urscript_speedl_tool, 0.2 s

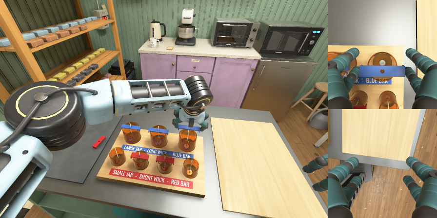R 369 314 160, 0 98 20, 100 0 0, 76, tips 19 -46 131, 19 46 131, -19 46 131, -19 -47 131. L 99 405 421, 7 90 43, 99 0 -17, 74, tips 19 45 131, 19 -45 131, -19 -47 131, -19 47 131. Base. Camera 546, 0 62 78, 100 0 0

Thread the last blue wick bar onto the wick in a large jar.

speedl(in_tool([0.000, 0.000, 0.000, 0.00, 0.00, 0.00]), a=5) # right
rq_move(80) # right
set_thumb([0.000, 0.000, 0.000]) # right
set_index([0.000, 0.000, 0.000]) # right
set_middle([0.000, 0.000, 0.000]) # right
set_ring([0.000, 0.000, 0.000]) # right
speedl(in_tool([-0.007, 0.001, 0.006, 0.00, 0.00, 0.00]), a=5) # left
rq_move(85) # left
set_thumb([0.000, 0.000, 0.000]) # left
set_index([0.000, 0.000, 0.000]) # left
set_middle([0.000, 0.000, -0.005]) # left
set_ring([0.000, -0.005, -0.005]) # left
set_base([0.000, 0.000, 0.00])
